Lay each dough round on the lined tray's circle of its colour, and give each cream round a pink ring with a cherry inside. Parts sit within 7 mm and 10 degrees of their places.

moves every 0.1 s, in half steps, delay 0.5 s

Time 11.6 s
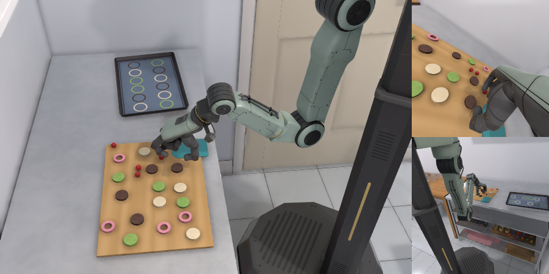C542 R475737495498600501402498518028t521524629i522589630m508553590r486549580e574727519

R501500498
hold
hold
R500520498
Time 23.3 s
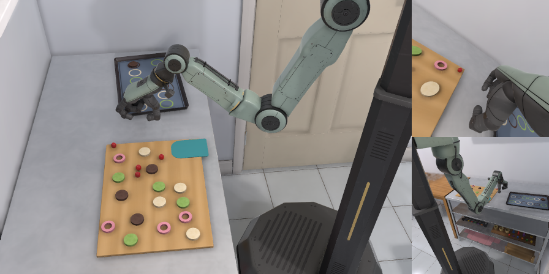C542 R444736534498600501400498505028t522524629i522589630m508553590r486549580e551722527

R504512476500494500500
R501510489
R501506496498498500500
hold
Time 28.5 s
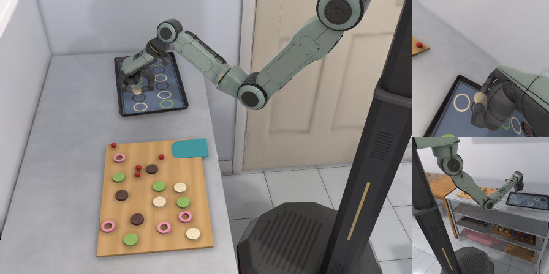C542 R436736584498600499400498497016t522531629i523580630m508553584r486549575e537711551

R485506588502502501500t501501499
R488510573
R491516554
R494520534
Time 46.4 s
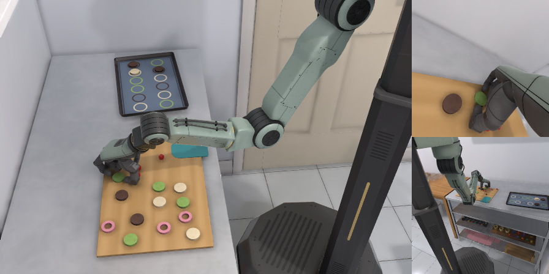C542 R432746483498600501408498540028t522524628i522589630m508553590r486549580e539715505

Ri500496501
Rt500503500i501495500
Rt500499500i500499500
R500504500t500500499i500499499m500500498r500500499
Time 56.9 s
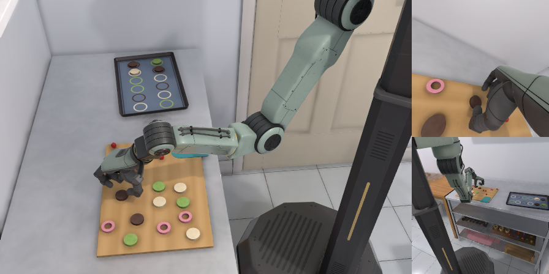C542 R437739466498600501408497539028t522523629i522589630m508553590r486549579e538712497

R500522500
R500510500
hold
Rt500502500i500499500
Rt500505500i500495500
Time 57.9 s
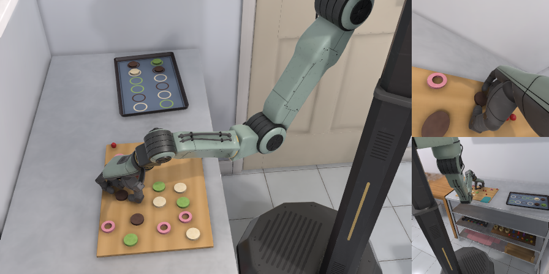C542 R437746466498600501408497539027t522524628i522588630m508553590r486549579e540714498

Rt500499500i499500500
Rm500500498r500500499
R500498500t500501500i500499500m500500496r500500497
R500492500
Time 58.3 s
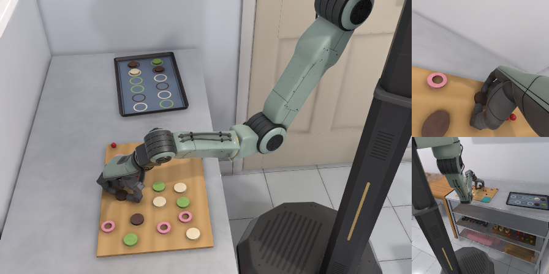C542 R437746466498600501408497539019t522529628i523582630m508553590r486549579e540714498

R500482500r500500498
R501472504i500498500m500500499r500500499
R502466516t500501500m500500499r500500499
R504466532
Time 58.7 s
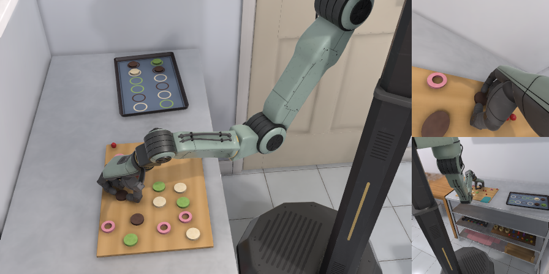C542 R437746466498600501408498539019t522529628i523581630m508553588r486549578e540714498

R507472552i500498499
R512480571
R514490587
R514496597
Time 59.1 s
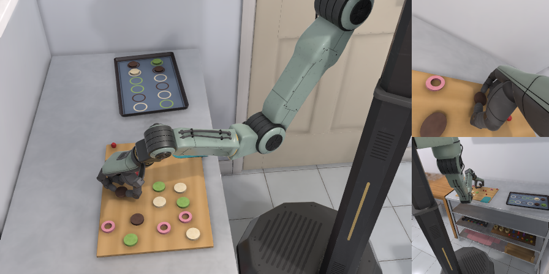C542 R437740467497600501408497539017t522530629i523580631m508553586r486549576e539713498

R515500599
R515500599
R515500601
R517500601
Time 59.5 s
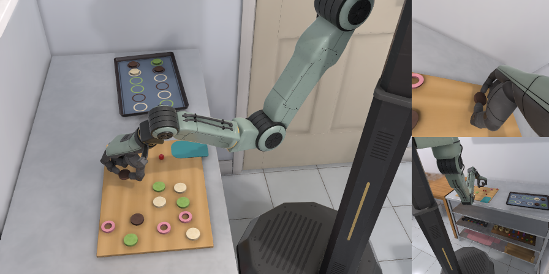C542 R439735482497600501408497539017t522530629i523579630m508553585r486549576e542716505

R517502599
R515500599
R515500601
R515500601
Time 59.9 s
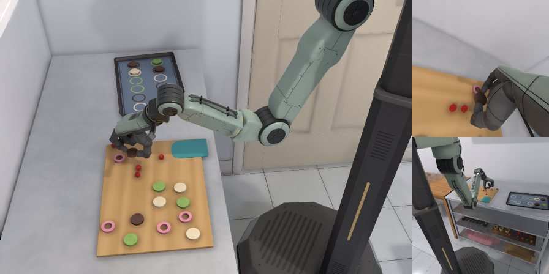C542 R443735505497600501408497539017t522530629i523579630m508553585r486549576e547720515

R515500599
R515500599
R515500599500498500500
R515500601
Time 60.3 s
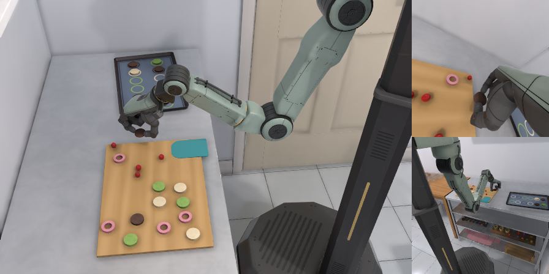C542 R446735528497600500408497539016t522530629i523579630m508553585r486549576e551722522

R515500601
R517500599
R515500599
R515500599
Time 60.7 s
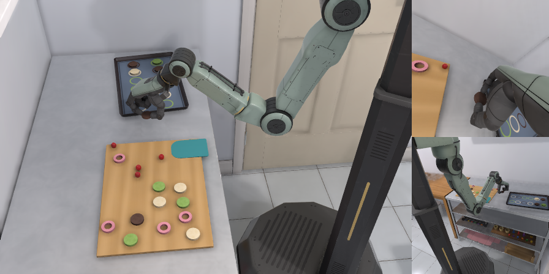C542 R449736550498600500408498538016t522530629i523579630m508553585r486549576e553723530

R515500599
R516502597
R516506587
R510510574
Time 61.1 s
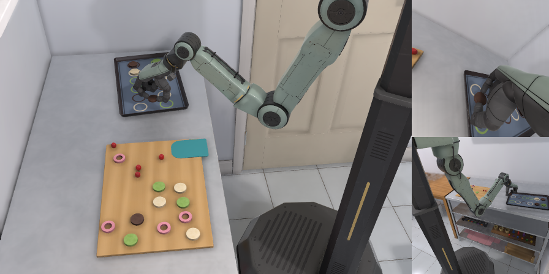C542 R452736573498600500407498538016t522530629i523579630m508553585r486549576e553722537

R507518554
R505522536
R502518518
R501514506
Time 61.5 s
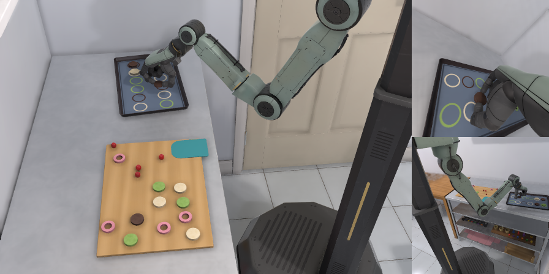C542 R456736594498600500407498538016t522530629i523579630m508553585r486549576e551719546

Rt500502499i500499500
R500502500
hold
hold
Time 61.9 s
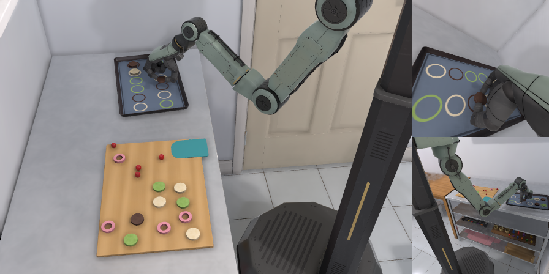C542 R457741603498600500408498538016t522530629i523579630m508553585r486549576e551719549

R500514500
R500528498502500500500
R500526498
R500516500
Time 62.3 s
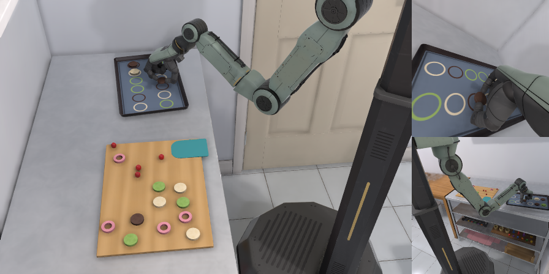C542 R457742604498600500408498538015t522532628i523579631m508553585r486549576e551719549

R502508500i500499500
Rt500499500i500501500
R500500500
Rt500498500i500501500
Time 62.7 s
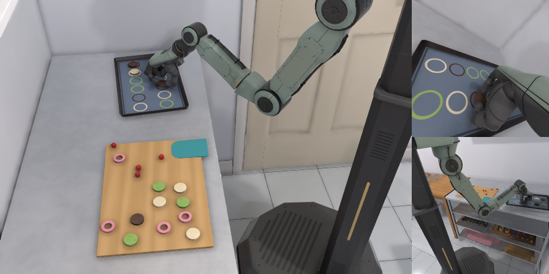C542 R457746603498600501408498538015t522532628i523579631m508553585r486549576e552719548

Ri500502500
Rt500497500i499504500
Rt500495500i499507500m500500501r500500501
Rt500496500m500500503r500500503
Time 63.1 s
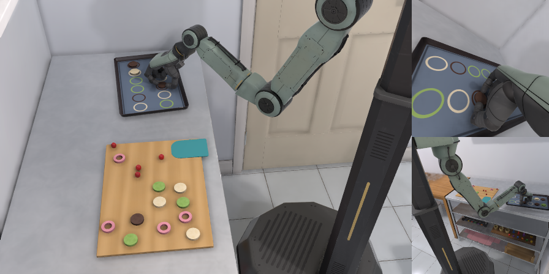C542 R457747603498600501408498538016t522531628i523580631m508553585r486549576e553720548

Rm500500503
Rm500500503r500500502
R500496500r500500501
R500490500r500500501
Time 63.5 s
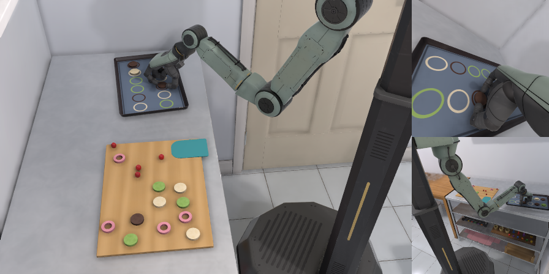C542 R457747603498600501408497538022t522527628i522585631m508553585r486549576e553720548

R500482500i500499500
R501474496500498500500t500498501i500501500
R500466485500492500500
R501464473500486500500t500499500
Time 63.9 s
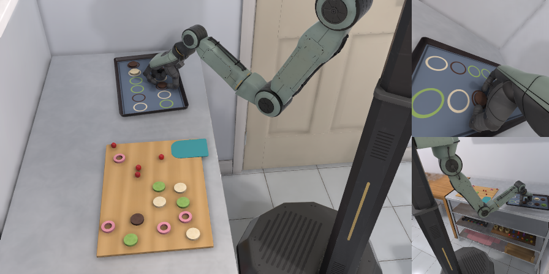C542 R457747603498600501408498538026t522525628i522588630m508553589r486549579e553720548

R502468450500482500500
R503476429498482500500
R502486411498482499500
R504494402500480498500
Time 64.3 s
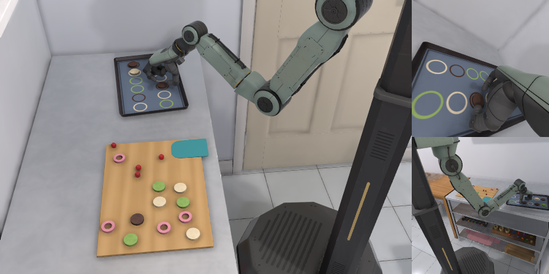C542 R457741602498600501407497536028t522524629i522588630m508553589r486549579e552719548

R503500398500480500500
R503502396498482500500
R503500396498482499500
R503500398498480499500
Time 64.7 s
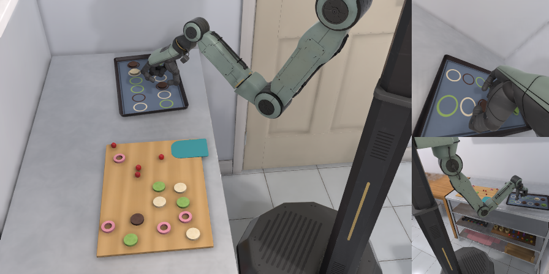C542 R458736587497600501403497523028t522524629i522589630m508553589r486549579e553721544

R503502398498480500500
R503500398498482500500
R505500398500482500500
R505500396500480500500
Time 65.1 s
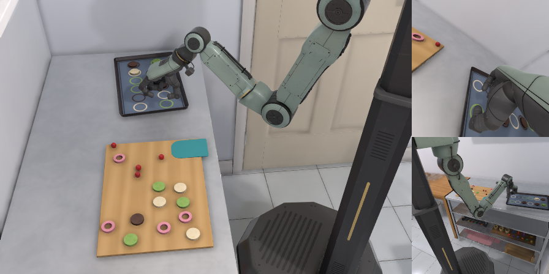C542 R459735564497600501400497508028t522524629i522589630m508553589r486549579e558723536

R503500398498480499500
R501500399498482499500
R503500398498482500500
R503500398498480500500
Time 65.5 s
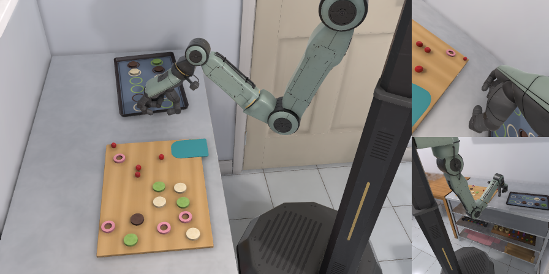C542 R460735541497600501400497493028t522524629i522589630m508553589r486549579e562725530

R503500398498480500500
R503500398498482500500
R503500398498482500500
R502500401498480499500
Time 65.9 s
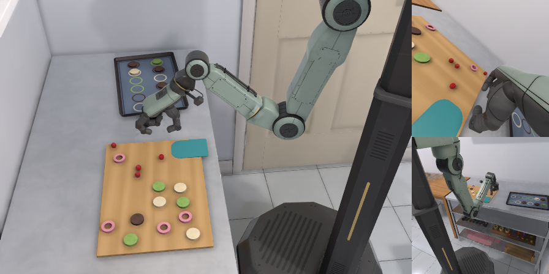C542 R461736518498600501402498479028t522524629i522589631m508553589r486549579e563725525

R502502409498480499500
R503506423498482500500
R502508442498484500500
R500510459498486500500
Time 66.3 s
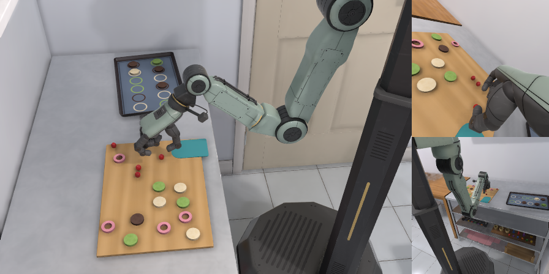C542 R462736494497600500406498465028t522524629i522589630m508553589r486549579e562725520

R500512475498490500500
R501512489498494500500
hold
R500502500
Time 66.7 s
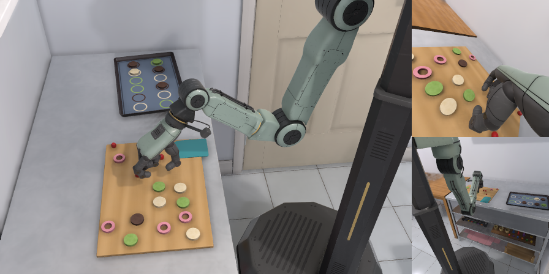C542 R463737477498600500412498452028t522524629i522589631m508553589r486549579e559724516

hold
hold
R500518500
R498534500
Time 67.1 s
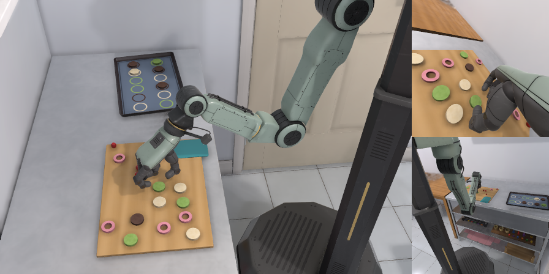C542 R463739473498600499415498447028t522524629i522589630m508553589r486549579e559724516

R500532500
R500522500
hold
hold
Rt500502500i500498500
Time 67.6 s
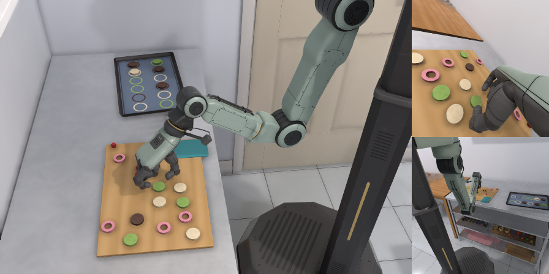C542 R463742473498600499415498447028t522524629i522589630m508553589r486549579e560725516

Rt500505500i501495500
hold
Rt500504500i501495500
R500502500t500503500i500495500
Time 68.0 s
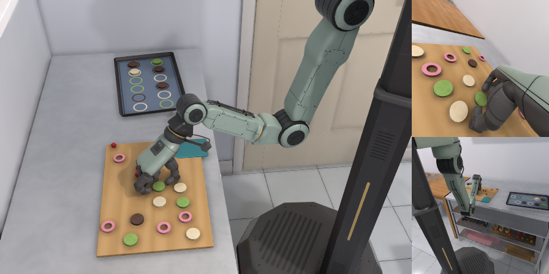C542 R462746473498600499415497447028t522524628i522589630m508553589r486549579e562725517

hold
Rt500501500i500499500
Rt500499500m500500499r500500499
Rm500500497r500500498
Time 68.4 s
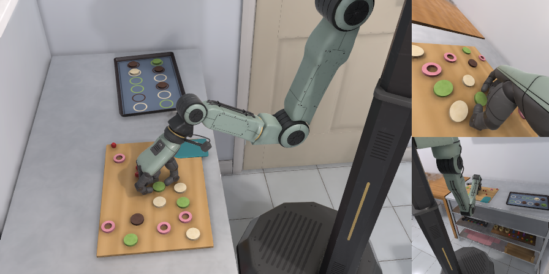C542 R462746473498600499415497447021t522528628i523583630m508553589r486549579e562725517

R500498500t500501500i500498500r500500497
R500492500t500501500m500500497
R500482502r500500498
R499472504t500501500
R496466516i500498500
R493466531500502500500
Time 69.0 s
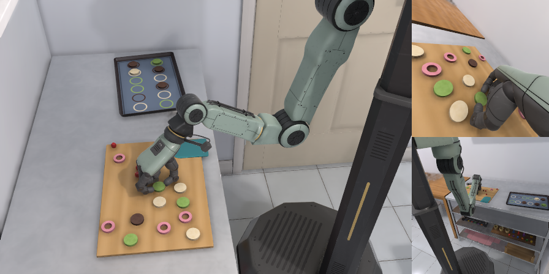C542 R462746473498600499415497447019t522529628i523581630m508553588r486549578e562725517

R487472555500504500500
R483480572500506500500
R481490587
R479496598500504498500
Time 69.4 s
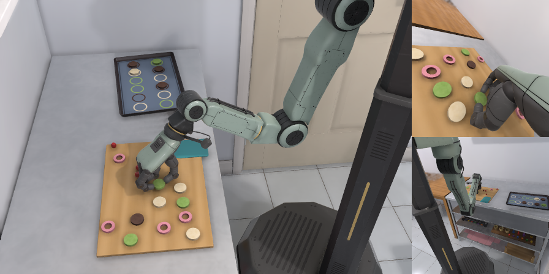C542 R462741474498600499415497447017t522530629i523580630m508553585r486549576e559724516

R478500602501506498500
R476500601502504500500
R478500600500504502500
R478500600500504500500
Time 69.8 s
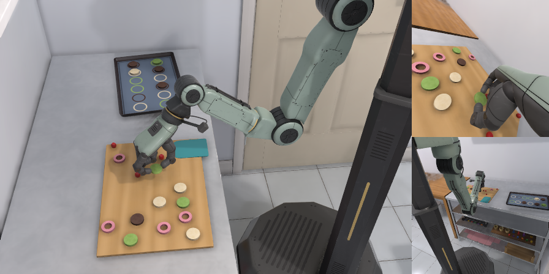C542 R459736487497600498413497450017t522530629i523580631m508553585r486549575e557724520

R478500600502504500500
R477498603502506500500
R478500600502506500500
R478500600502504501500
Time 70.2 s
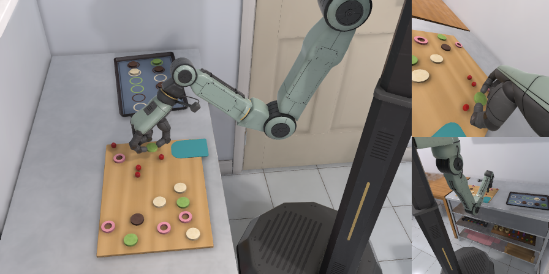C542 R454735510498600498412497453017t522530629i523579631m508553585r486549575e553723526

R478500600502504501500
R478500600500506500500
R478500600
R478498600502504500500
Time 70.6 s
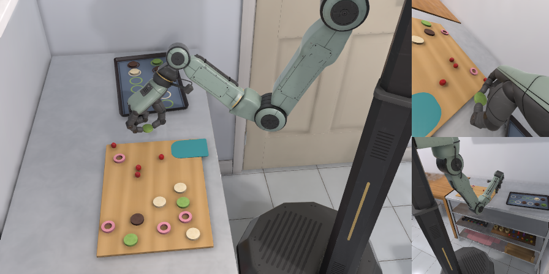C542 R449735533498600498410498456017t522530629i523579631m508553585r486549575e547720534

R478498602502506501500
R478498600
R478500600500504500500
R477500603502506500500
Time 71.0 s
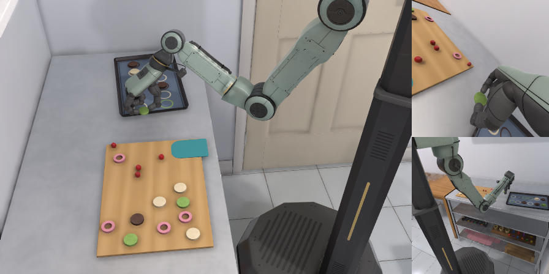C542 R444736556498600498409497459017t522530629i523579631m508553585r486549575e541715544

R476500601502506501500
R479500598
R483504587502504501500
R484510574502506501500
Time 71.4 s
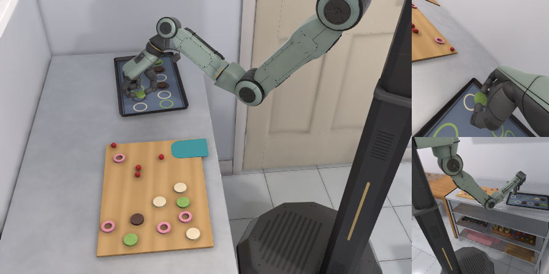C542 R438735579498600498408497462017t522530629i523579631m508553585r486549575e534708556

R487518555
R490522535500504500500
R494520516
R498514507502502501500
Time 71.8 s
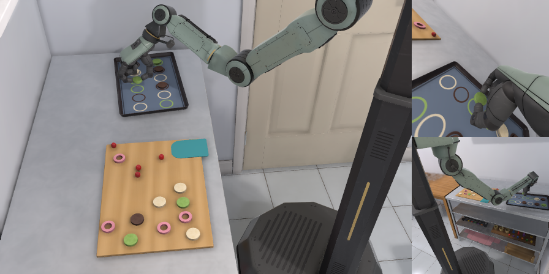C542 R433736601498600498406498465017t522530629i523579631m508553585r486549575e527697568

R500508502
hold
hold
R500514498
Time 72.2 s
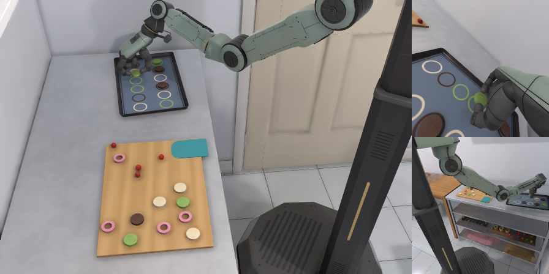C542 R431740612498600498405498468017t522530629i523579631m508553585r486549575e525691573

R499528496
R499526496
R500516500t500501500
R500508500
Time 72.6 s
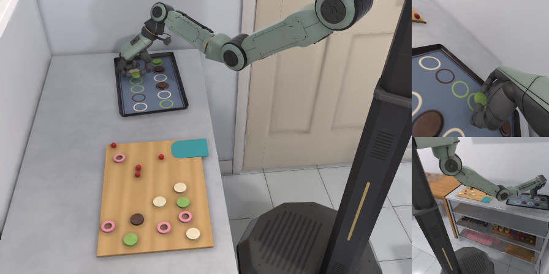C542 R431741613498600499405497468017t522530629i523579631m508553585r486549575e525692573

R500502500t500499500i500501500
hold
Rt500498500i500501500
Rt500498500i500502500
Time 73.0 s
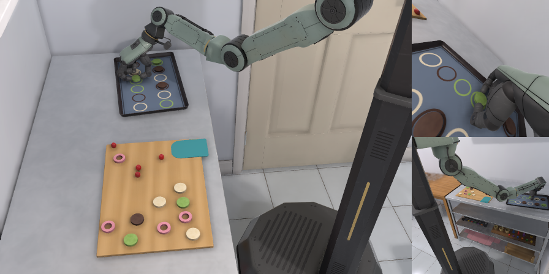C542 R431746612498600499405498468017t522530629i523579631m508553585r486549575e526693573

Rt500496500i499504500
Rt500496500i499507500m500500501r500500501
Rm500500503r500500503
Rt499500500i500503500m500500503
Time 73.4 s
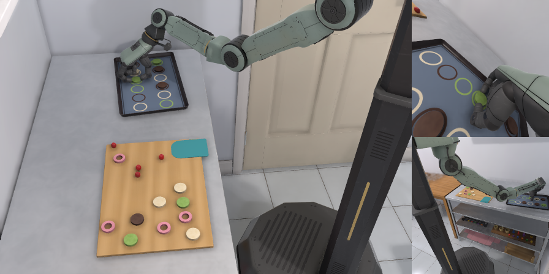C542 R431747612498600499405498468018t522529629i523580631m508553585r486549575e526693573

Rt500501500m500500503r500500503
R500496500
R500490500
R500480500
